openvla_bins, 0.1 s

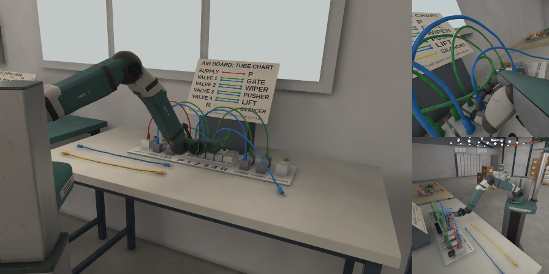R 30 46 1352, 7 16 98, 100 -1 -7, 2, tips 19 35 106, 18 57 108, 7 45 63. Base. Camera 502, 4 -96 -29

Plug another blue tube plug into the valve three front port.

128 128 128 128 128 128 0 128 128 128 128 128 128 128 128 128 128 128 128
